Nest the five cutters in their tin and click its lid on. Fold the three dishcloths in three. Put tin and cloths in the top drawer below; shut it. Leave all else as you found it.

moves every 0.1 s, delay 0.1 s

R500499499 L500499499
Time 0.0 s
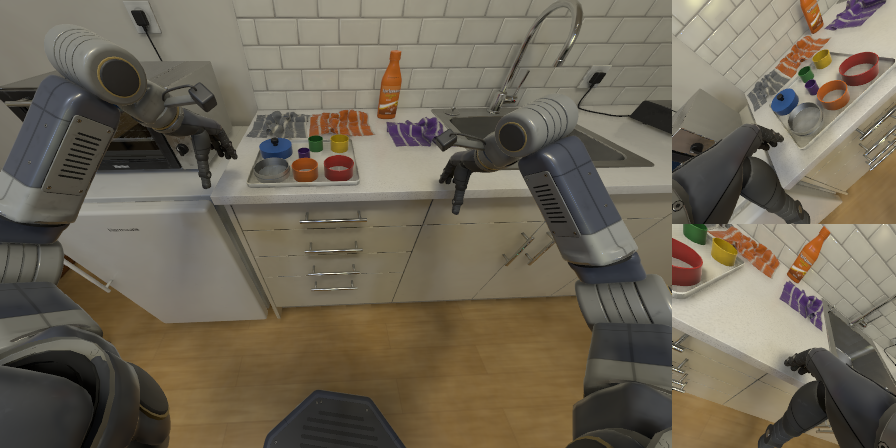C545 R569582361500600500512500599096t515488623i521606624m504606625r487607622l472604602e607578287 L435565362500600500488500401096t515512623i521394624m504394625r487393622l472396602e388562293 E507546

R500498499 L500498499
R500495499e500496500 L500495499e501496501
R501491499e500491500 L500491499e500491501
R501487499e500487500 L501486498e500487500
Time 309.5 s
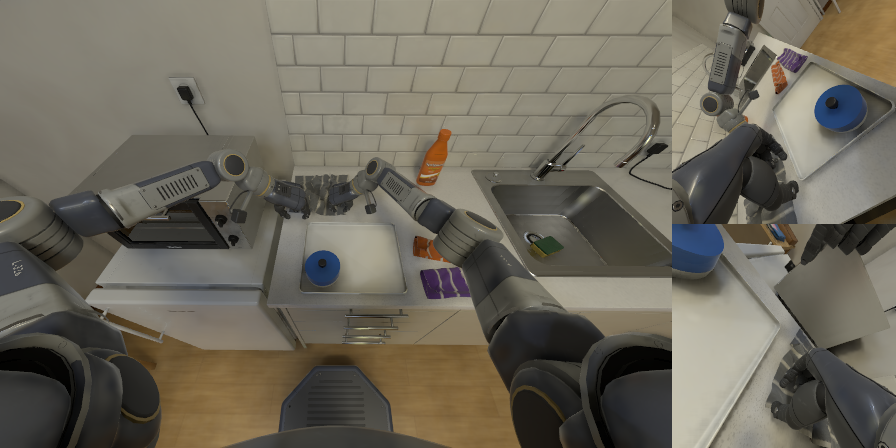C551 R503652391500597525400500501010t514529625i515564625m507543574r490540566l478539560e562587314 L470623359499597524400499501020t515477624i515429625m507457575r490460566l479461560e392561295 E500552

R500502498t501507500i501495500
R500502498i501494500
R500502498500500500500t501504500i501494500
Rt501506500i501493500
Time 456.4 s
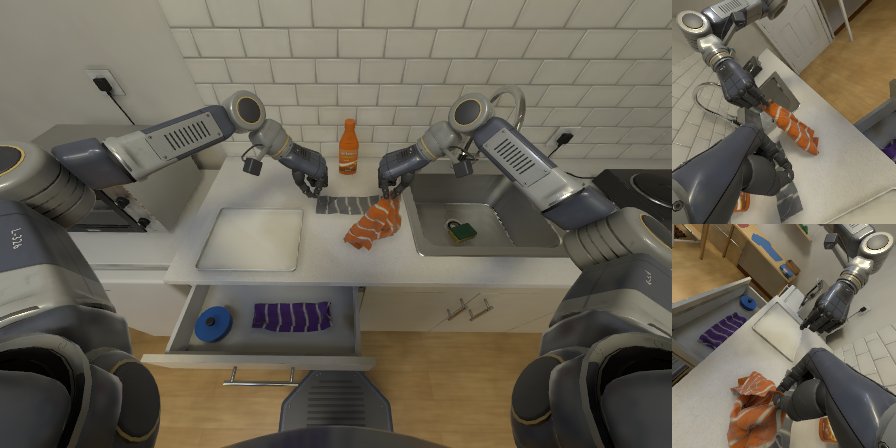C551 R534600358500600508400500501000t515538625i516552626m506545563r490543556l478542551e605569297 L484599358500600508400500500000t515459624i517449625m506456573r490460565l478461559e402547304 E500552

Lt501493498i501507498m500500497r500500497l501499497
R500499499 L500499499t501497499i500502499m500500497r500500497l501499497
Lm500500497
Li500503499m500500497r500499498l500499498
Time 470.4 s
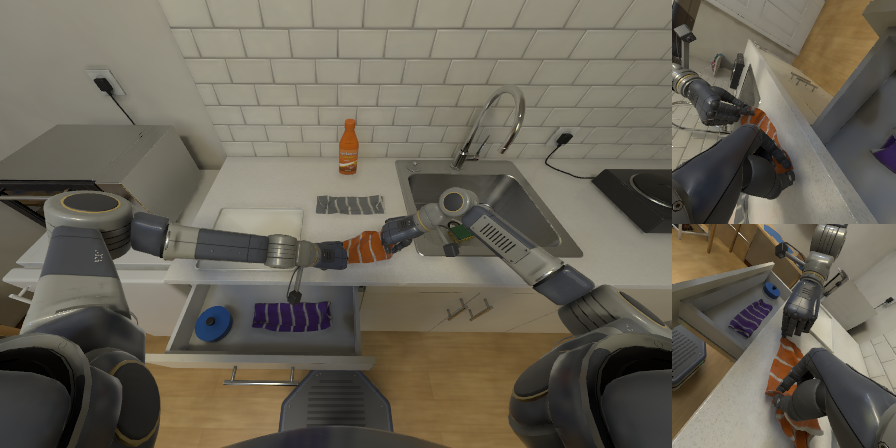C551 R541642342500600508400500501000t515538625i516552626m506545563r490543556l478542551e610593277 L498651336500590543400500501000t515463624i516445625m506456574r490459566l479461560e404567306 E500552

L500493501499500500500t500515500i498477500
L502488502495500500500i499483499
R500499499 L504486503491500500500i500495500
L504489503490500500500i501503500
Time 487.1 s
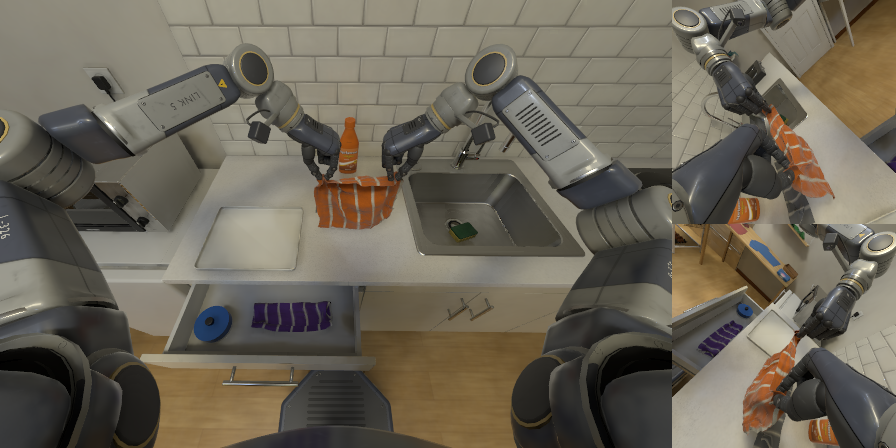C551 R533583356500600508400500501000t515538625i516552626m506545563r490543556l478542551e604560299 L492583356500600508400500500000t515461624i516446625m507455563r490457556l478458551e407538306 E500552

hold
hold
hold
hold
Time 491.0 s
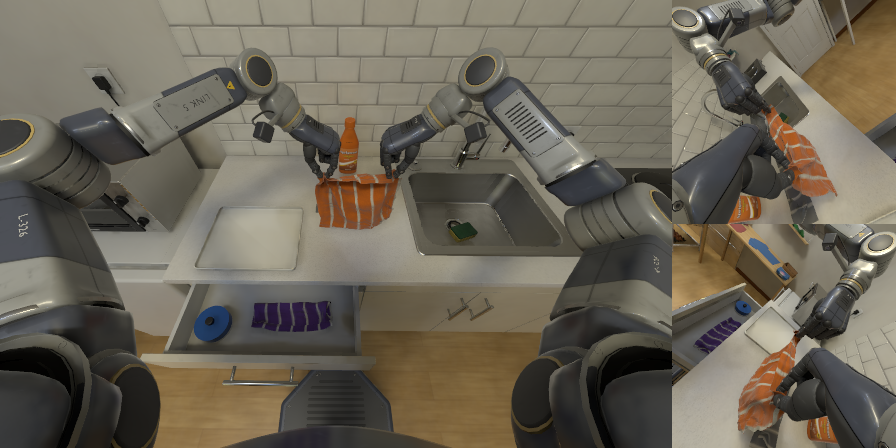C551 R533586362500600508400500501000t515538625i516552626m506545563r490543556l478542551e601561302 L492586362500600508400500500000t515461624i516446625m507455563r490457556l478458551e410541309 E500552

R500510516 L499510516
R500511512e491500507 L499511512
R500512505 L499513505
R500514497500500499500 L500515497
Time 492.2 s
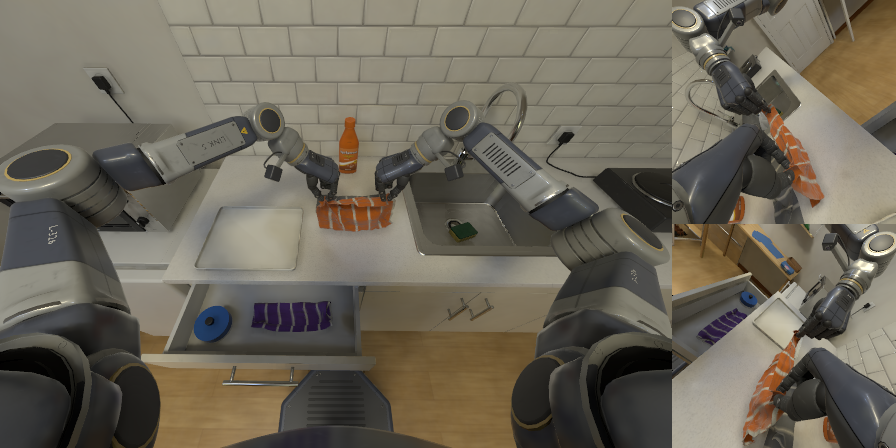C551 R533605361501600508400501501000t515538625i516552626m506545563r490543556l478542551e603571298 L492606361500600508400500500000t515461624i516446625m507455563r490457556l478458551e407551308 E500552

R500517483 L499517482
R500516483 L499516483
R500516483e506509489 L499516483
R500516482 L500516482
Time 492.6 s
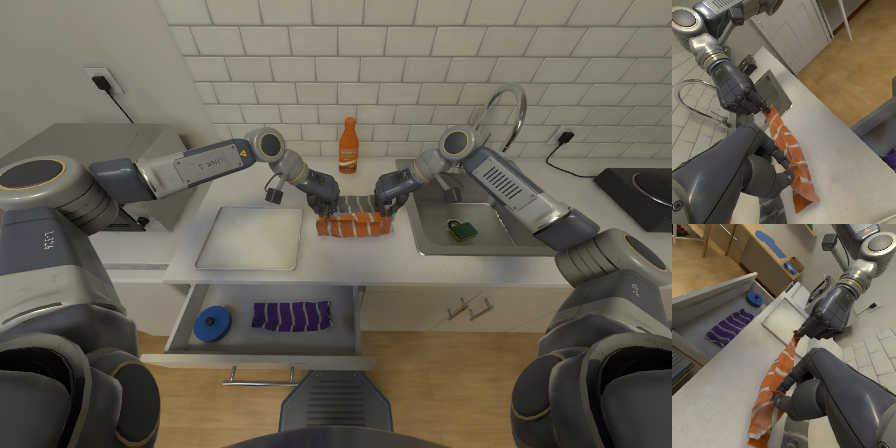C551 R533613353501600508400501501000t515538625i516552626m506545563r490543556l478542551e606577293 L492613353500600508400500500000t515461624i516446625m507455563r490457556l478458551e404553306 E500552

R500516482 L500516482
R499516483 L500516482
R499516483 L499516483
R500516482 L499516483
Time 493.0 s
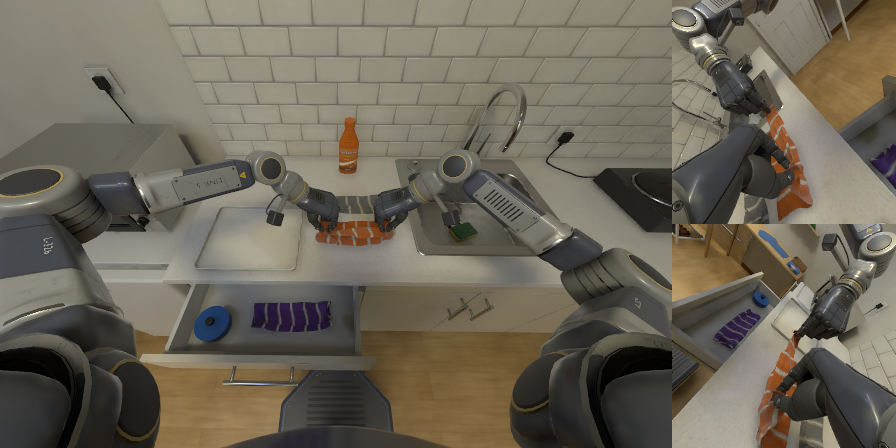C551 R533620346500600508400500501000t515538625i516552626m506545563r490543556l478542551e609582287 L492621346500600508400500501000t515461624i516446625m507455563r490457556l478458551e401556304 E500552

R500516482 L499516482
R500515483e504508487 L499516482
R500516483e504507487 L500516482
R500516482e503509487 L500516483
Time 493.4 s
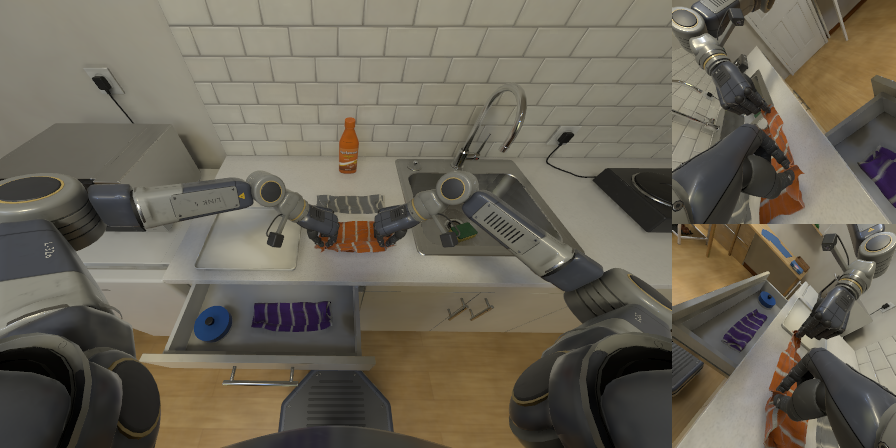C551 R533628339501600508400500501000t515538625i516552626m506545563r490543556l478542551e611587281 L492629339501600508400500501000t515461624i516446625m507455563r490457556l478458551e399557303 E500552

R500516483e502510487 L499517483
R499517485e501510487 L499518484
R499519487e500510488 L499518487
R500519488e499510489 L500518488
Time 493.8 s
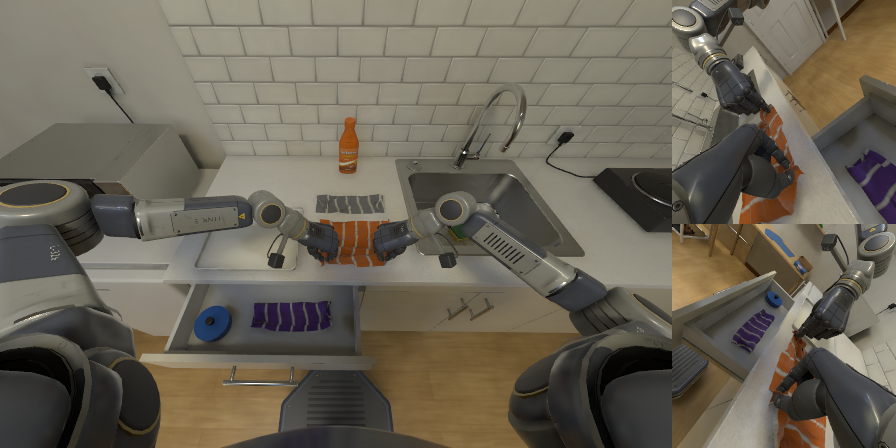C551 R533635331501600508400501501000t515538625i516552626m506545563r490543556l478542551e612591275 L492636332500600508400500501000t515461624i516446625m507455563r490457556l478458551e398560302 E500552

R500515491e499507492 L500515491
R500509495 L500510494
R500504497 L499505497
hold
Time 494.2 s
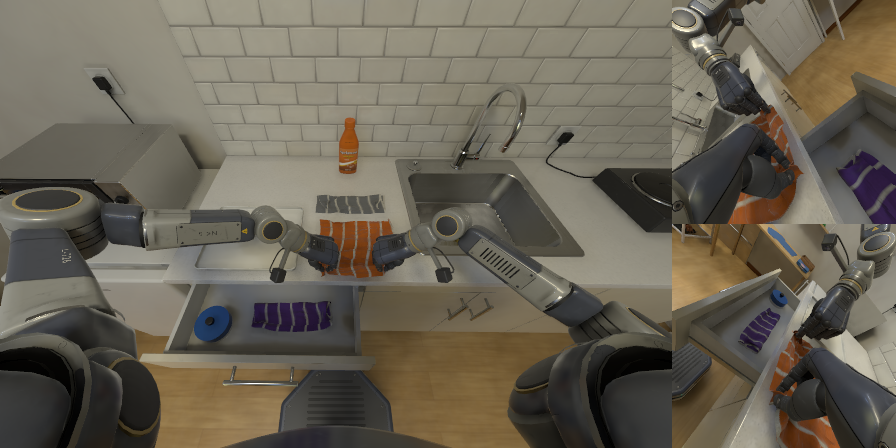C551 R533643327500600508400500500000t515538625i516552626m506545563r490543556l478542551e612595271 L492644327501600508400501501000t515461624i516446625m507455563r490457556l478458551e398563302 E500552

hold
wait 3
R501500499
hold
hold
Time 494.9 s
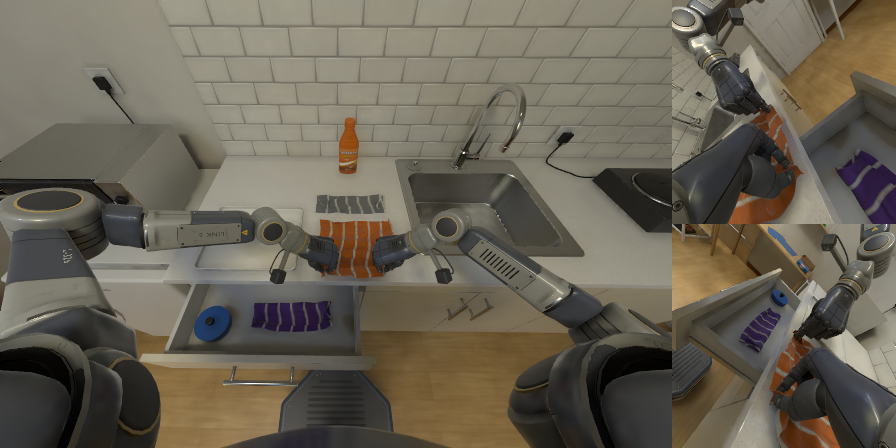C551 R533644327501600508400500500000t515538625i516552626m506545563r490543556l478542551e612595270 L492645327501600508400500501000t515461624i516446625m507455563r490457556l478458551e398563302 E500552

R500499499
hold
R500498499 L500499499
R500494499 L500494499
R500489498 L500488498
R499481497 L499481497e497491498
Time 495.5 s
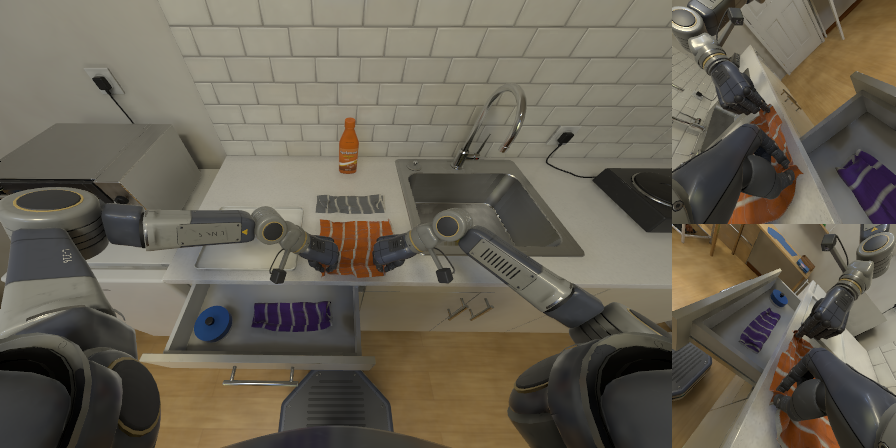C551 R533643327501600508400501501000t515538625i516552626m506545563r490543556l478542551e612595270 L492644327501600508400501501000t515461624i516446625m507455563r490457556l478458551e398562302 E500552

R499474497 L499475496e496488497
R500471497 L499471497e495486497
R500471497 L499471497
R499472497 L500472496
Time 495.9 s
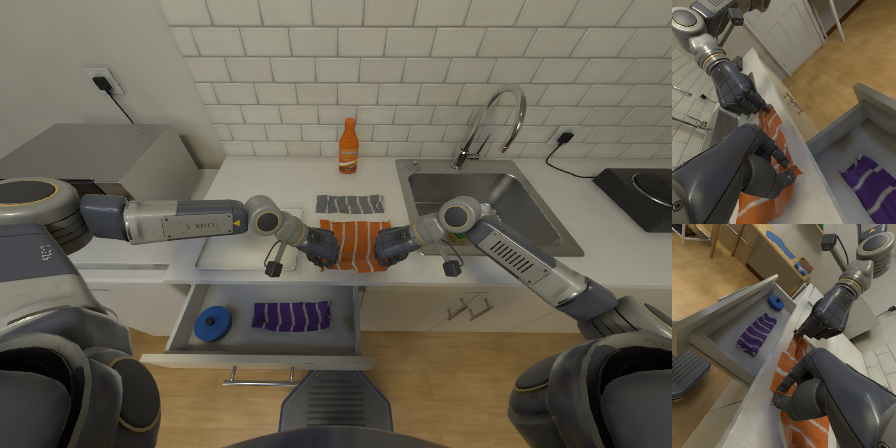C551 R533633326501600508400501501000t515538625i516552626m506545563r490543556l478542551e614591272 L492633326500600508400500500000t515461624i516446625m507455563r490457556l478458551e397556301 E500552

R499472496 L499472496
R499472494e505486506 L498472494
R498472492e505485506 L498472492
R497473489e503488505 L497473489
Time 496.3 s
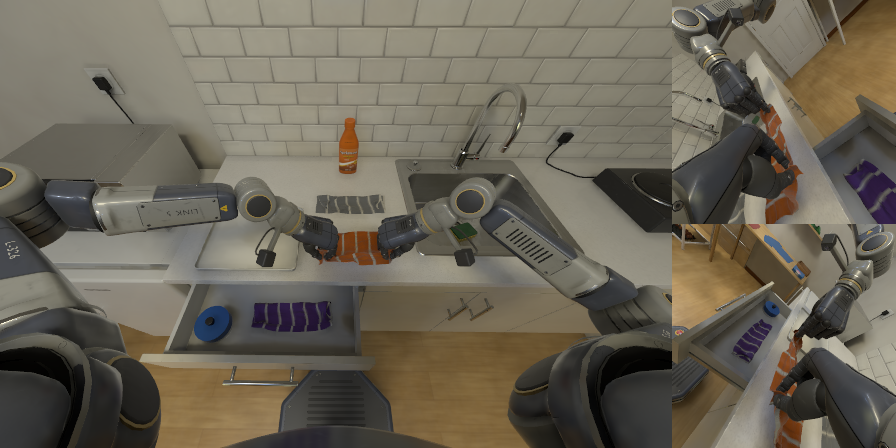C551 R533620325500600508400500501000t515538625i516552626m506545563r490543556l478542551e615585274 L491621325501600508400501500000t515461624i516446625m507455563r490457556l478458551e395549298 E500552

R496474488e503487504 L496474488
R496474488e503486505 L496474488
R496474488e502487505 L496474488e493495490
R496474488e502487505 L496474488e492503491
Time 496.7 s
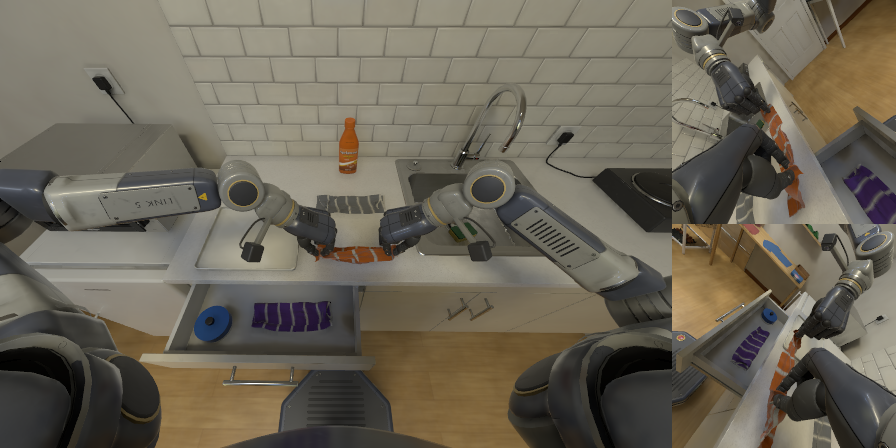C551 R532608320501600508400501501000t515538625i516552626m506545563r490543556l478542551e617579276 L490609320501600508400501500000t515461624i516446625m507455563r490457556l478458551e392542294 E500552

R495474488e501486506 L495475488e492507492
R493477488e500486508 L492477488e490509491
R489481488 L489481488e490505488
R483486488 L484486488e488502483
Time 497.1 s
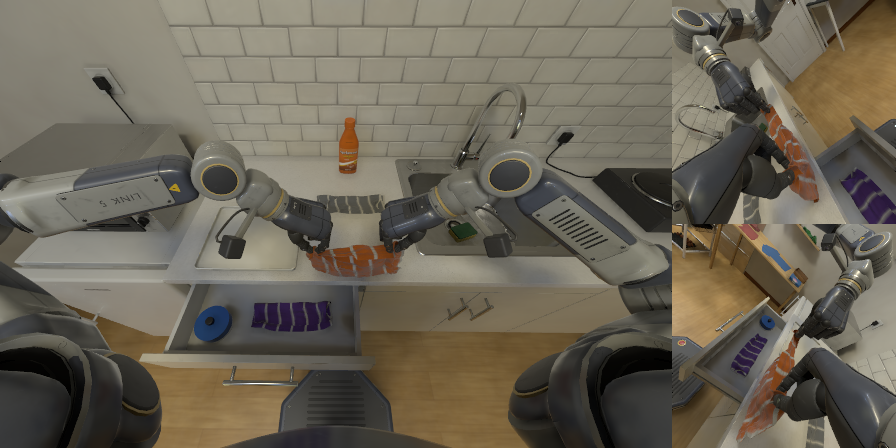C551 R529597315501600508400500501000t515538625i516552626m506545563r490543556l478542551e618572279 L488598315501600508400501500000t515461624i516446625m507455563r490457556l478458551e388544290 E500552

R479491488 L479491488
R476494488 L475494488
R474495487 L474496488e485499470
R474496487 L474496488e486500469
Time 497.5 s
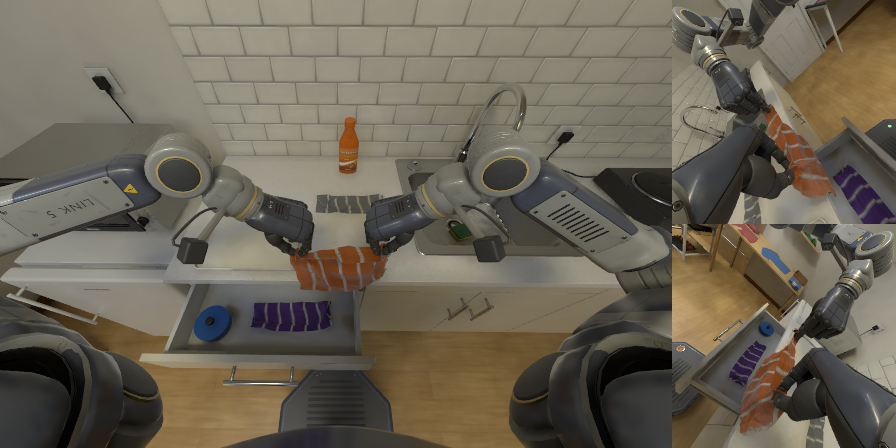C551 R521592310501600508400501500000t515538625i516552626m506545563r490543556l478542551e615567286 L479593310501600508400501500000t515461624i516446625m507455563r490457556l478458551e381545279 E500552

R475496488 L474496487e487507469
R475497488 L475497488
R475499489 L475499489
R474502491e482488520 L474502491
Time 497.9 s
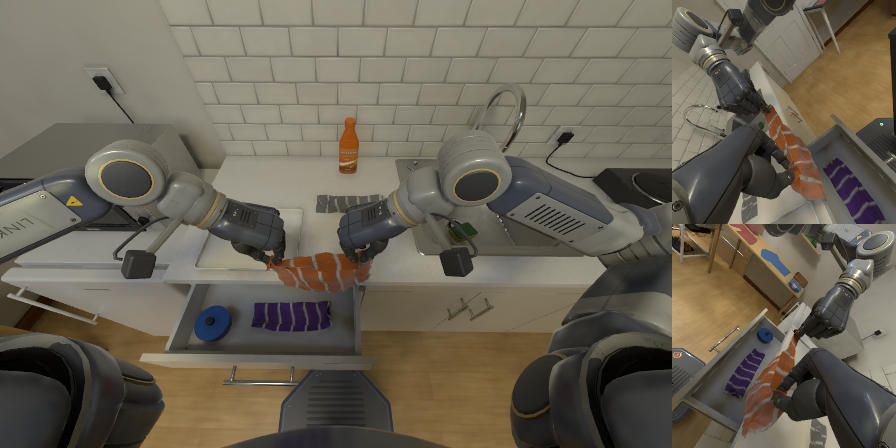C551 R509591305501600507400501501000t515538625i516552626m506545563r490543556l478542551e608562296 L467591305501600508400501500000t515461624i516446625m507455563r490457556l478458551e375547265 E500552

R475506493 L474506493
R475509495 L475509495
R475511496 L475511496500500501500
R475512496 L475512497
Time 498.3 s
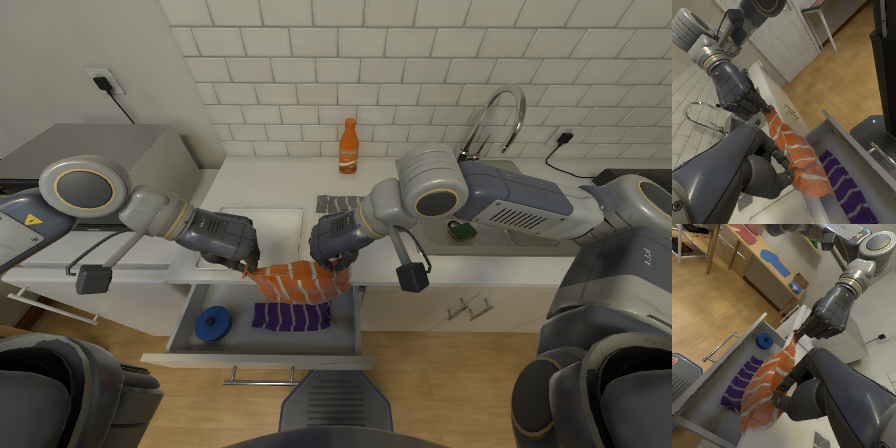C551 R499593303501600507400501500000t515538625i516552626m506545563r490543556l478542551e599559305 L457594303501600508400501501000t515461624i516446625m507455563r490457556l478458551e373553251 E500552

R476512496 L475512497
R479514497 L478513497e501516482
R483517499e483503509 L482516498e501516485
R488520500 L487520500
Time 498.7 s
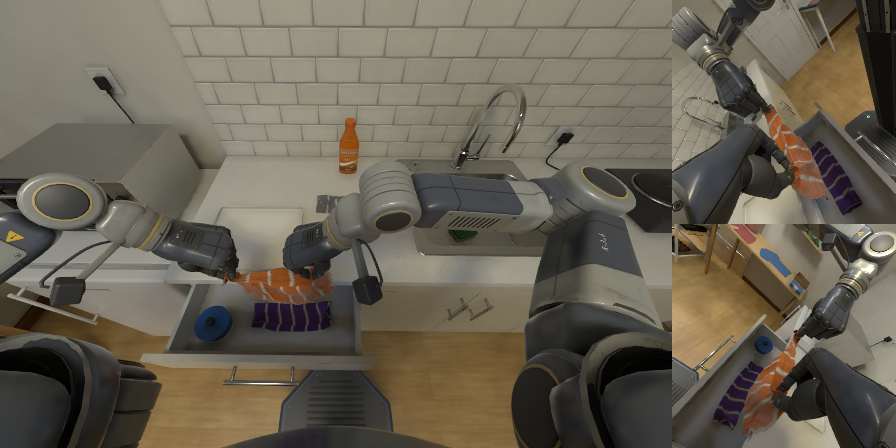C551 R488598301501600507400501500000t515538625i516552626m506545563r490543556l478542551e588559312 L446599301501600508400501500000t515461624i516446625m507455563r490457556l478458551e373560240 E500552

R493523502 L493524502
R496526503 L496526503
R497526503 L497525503t501490497i502509497
R498520502 L498519502t501488496i502511496
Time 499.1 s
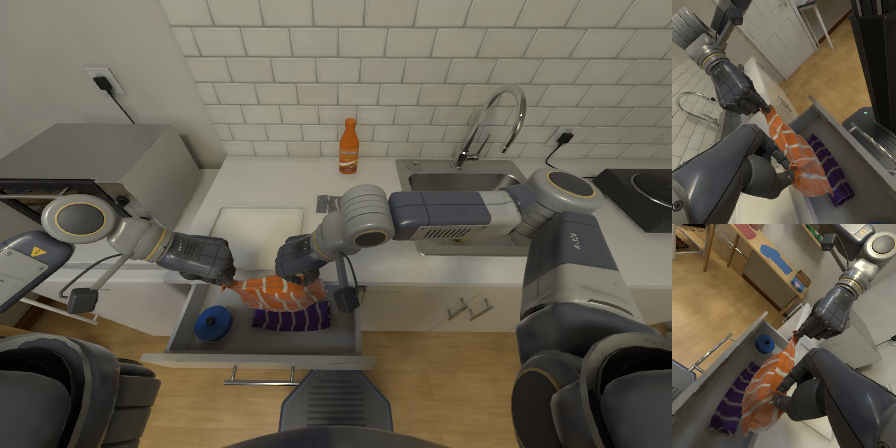C551 R482610302501600507400501500000t515538625i516552626m506545563r490543556l478542551e584564314 L440611302500600508400500501000t515461624i516446625m507455563r490457556l478458551e373565238 E500552

R499513501e500504500 L499512500t501486495i502513495
R501506500e501500500 L500506499t501488496i502512496
R502501499 Lt500492497i501507497
Li501508497
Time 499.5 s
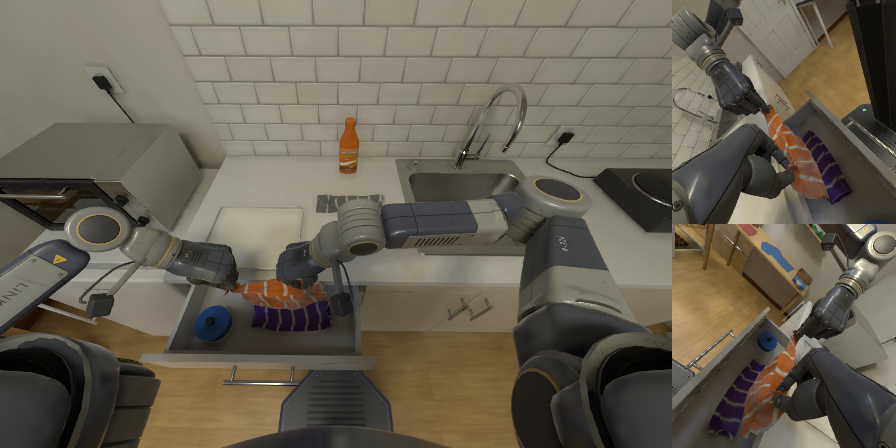C551 R481616303501600507400501500000t515538625i516552626m506545563r490543556l478542551e583566314 L439617303500600508400500501000t515461624i516446625m507455563r490457556l478458551e374568237 E500552

hold
hold
hold
L501499500
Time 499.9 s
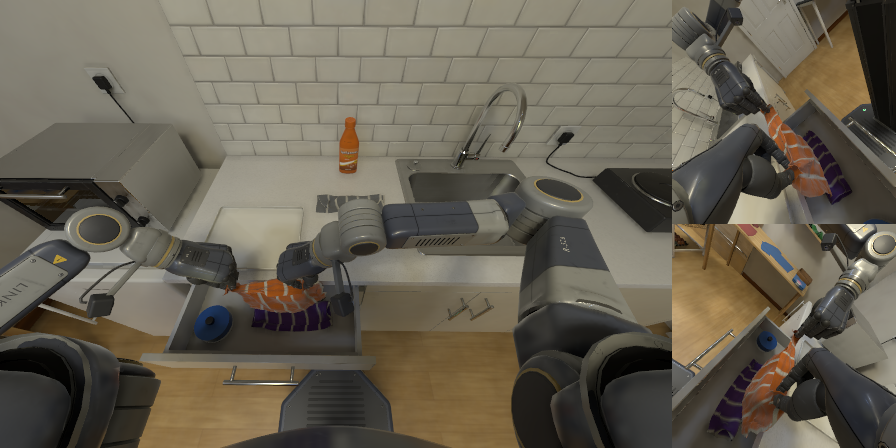C551 R481616303501600508400501500000t515538625i516552626m506545563r490543556l478542551e584567313 L439617303500600508400500500000t515461624i516446625m507455563r490457556l478458551e374568237 E500552

hold
hold
hold
hold
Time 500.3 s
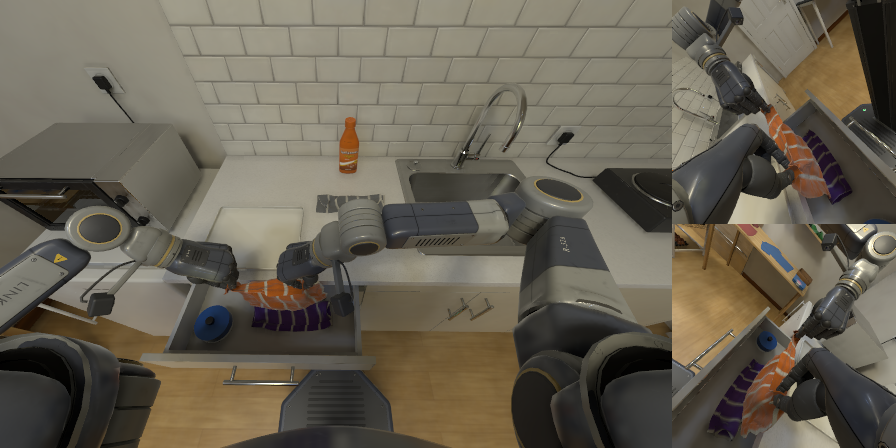C551 R481616303501600507400501500000t515538625i516552626m506545563r490543556l478542551e584567313 L439617303500600508400500500000t515461624i516446625m507455563r490457556l478458551e374568238 E500552

hold
hold
hold
hold
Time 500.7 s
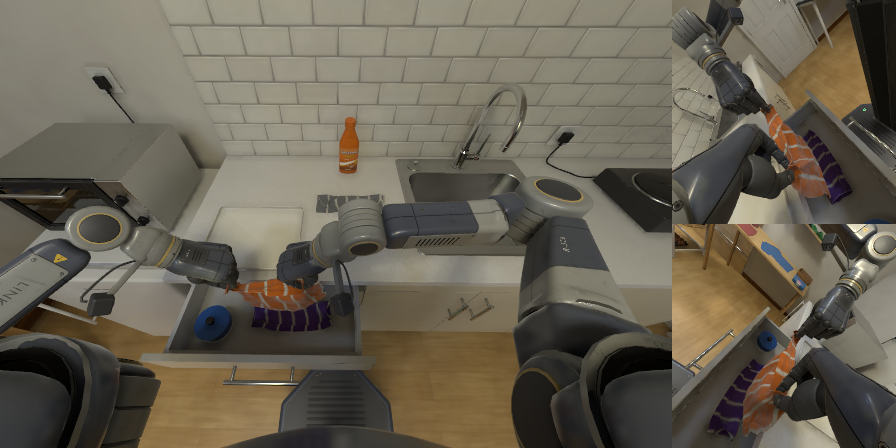C551 R481616303501600507400501500000t515538625i516552626m506545563r490543556l478542551e584567313 L439617303500600508400500500000t515461624i516446625m507455563r490457556l478458551e374568238 E500552

hold
hold
hold
hold
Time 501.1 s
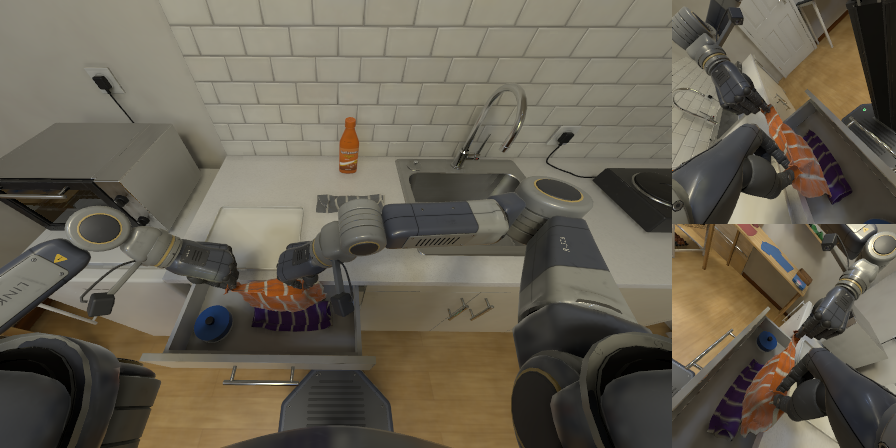C551 R481616303501600507400501500000t515538625i516552626m506545563r490543556l478542551e584567313 L439617303500600508400500500000t515461624i516446625m507455563r490457556l478458551e374568238 E500552

hold
hold
hold
hold
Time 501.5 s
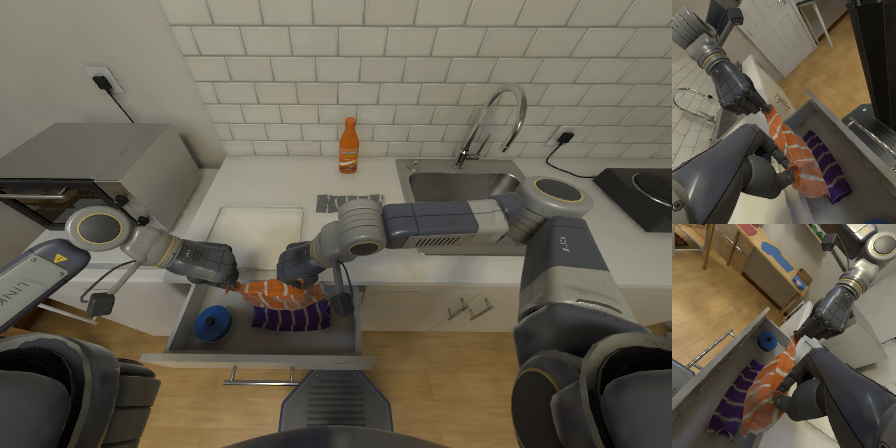C551 R481616303501600507400501500000t515538625i516552626m506545563r490543556l478542551e584567313 L439617303500600508400500500000t515461624i516446625m507455563r490457556l478458551e374568238 E500552

R502503499 L501503499
R502508499 L501508499
R501513500e501504498 L501513500
R501517500 L501517500
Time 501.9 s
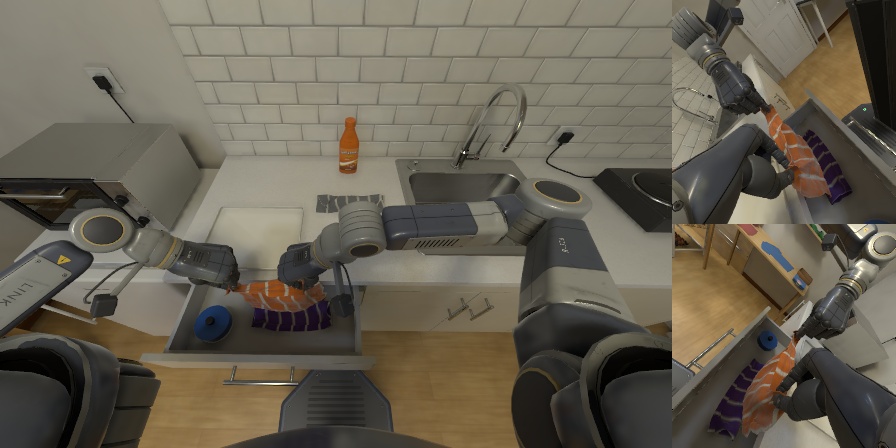C551 R481618303501600507400501500000t515538625i516552626m506545563r490543556l478542551e584568313 L440619304500600508400500500000t515461624i516446625m507455563r490457556l478458551e374569238 E500552

R501519498 L501519498t501490497i502509497
R501519496 L500519496t501491497i502508497
R501517493 L501517493499500500500i501508497
R501517491499500500500 L501516490
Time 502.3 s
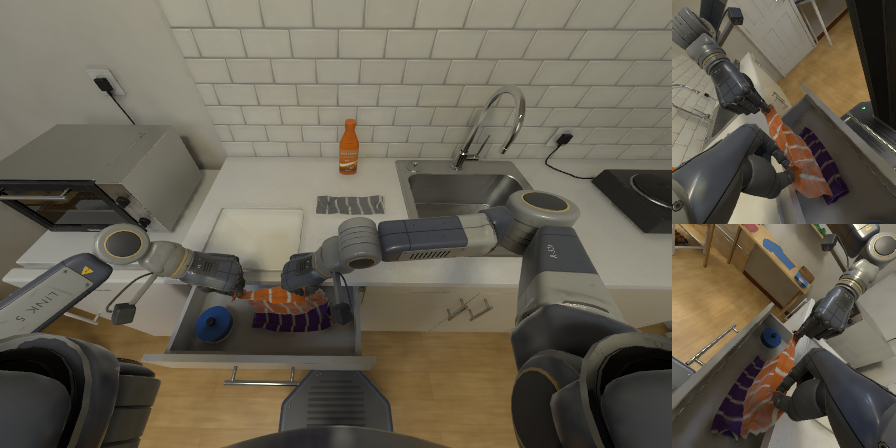C551 R481626303501600507400501500000t515538625i516552626m506545563r490543556l478542551e584573312 L440627303500600508400500501000t515461624i517445625m507455563r490457556l478458551e375573237 E500552

R501516488 L500515488499500501500
R501515486499500500500 L501514487499500501500
R501513485498500500500 L501513486498500500500
R501512485 L501513485
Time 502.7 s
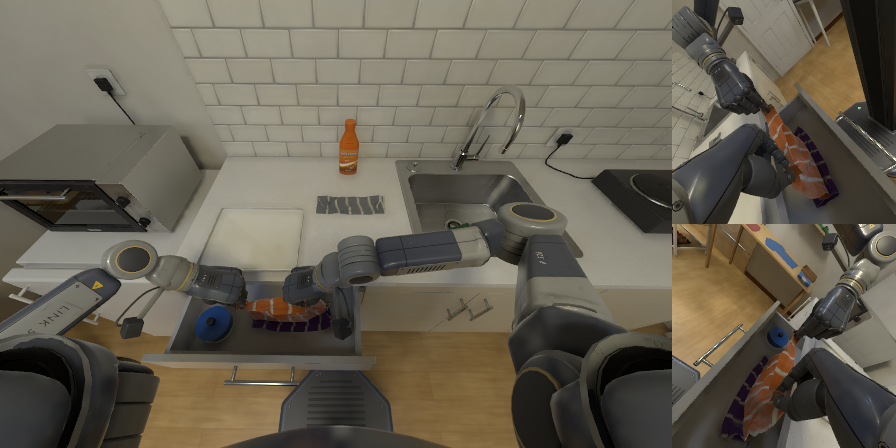C551 R481635299501600506400501500000t515538625i516552626m506545563r490543556l478542551e583579311 L440636299500600506400500500000t515461624i516445625m507455563r490457556l478458551e376575233 E500552

R501512484499500500500 L500513484499500500500
R501513484498500500500e499509496 L500512484498500500500e501499490
R501513484e499509496 L501512484e498491495
R501512484499500501500e499511495 L501512484498500501500e497484498
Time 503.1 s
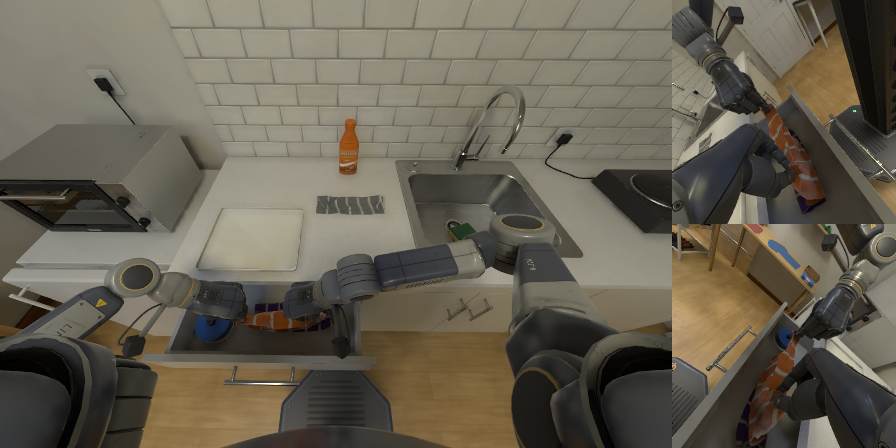C551 R481641292501600503400501500000t515538625i516552626m506545563r490543556l478542551e583584309 L439642292500600503400500500000t515461624i516445625m507455563r490457556l478458551e377576228 E500552

R501512484498500501500 L501512484e496484499
R501512485 L500511484499500500500e497484500
R501509488499500500500 L500509488499500500500e497488500
R501505491 L501506492499500500500e498493502
